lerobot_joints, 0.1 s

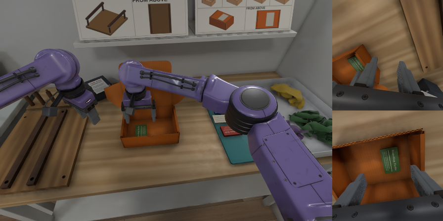R joints 100 2 81 61 -44 -105 93, 561 41 922, 1 0 -100, 3 100 0, 93. L joints 108 49 84 99 -44 -113 51, 526 209 991, 9 -1 -100, 59 81 5, 43. Torso joints 680. Base. Head -7 46. Camera 130 -9 1398, 69 -9 -72, -12 -99 0
{"right_j1.pos": 99.9, "right_j2.pos": 2.0, "right_j3.pos": 80.7, "right_j4.pos": 61.0, "right_j5.pos": -44.2, "right_j6.pos": -105.2, "right_j7.pos": 92.5, "right_grip.pos": 99, "left_j1.pos": 108.0, "left_j2.pos": 49.1, "left_j3.pos": 84.1, "left_j4.pos": 99.2, "left_j5.pos": -43.9, "left_j6.pos": -112.8, "left_j7.pos": 50.6, "left_grip.pos": 45, "t1.pos": 680.4, "forward.pos": 0.0, "left.pos": 0.0, "turn_left.pos": 0.0, "pan.pos": -7.0, "tilt.pos": 45.7}

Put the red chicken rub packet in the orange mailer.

{"right_j1.pos": 102.4, "right_j2.pos": 13.1, "right_j3.pos": 81.2, "right_j4.pos": 71.8, "right_j5.pos": -42.8, "right_j6.pos": -107.1, "right_j7.pos": 93.3, "right_grip.pos": 99, "left_j1.pos": 108.1, "left_j2.pos": 48.9, "left_j3.pos": 84.1, "left_j4.pos": 99.2, "left_j5.pos": -43.8, "left_j6.pos": -112.9, "left_j7.pos": 50.7, "left_grip.pos": 45, "t1.pos": 680.0, "forward.pos": 0.0, "left.pos": 0.0, "turn_left.pos": 0.0, "pan.pos": -7.1, "tilt.pos": 45.7}
